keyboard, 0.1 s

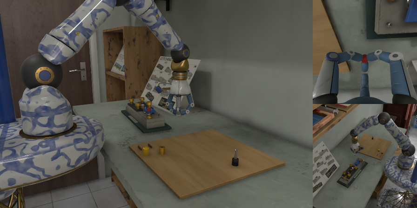R 91 291 979, 0 100 0, 18 0 98, 11, tips 0 -14 131, 12 6 132, -11 6 131. Base. Camera 351, 0 24 97, 100 1 0

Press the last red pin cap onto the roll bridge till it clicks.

> a18 r8 w10 q9 x11
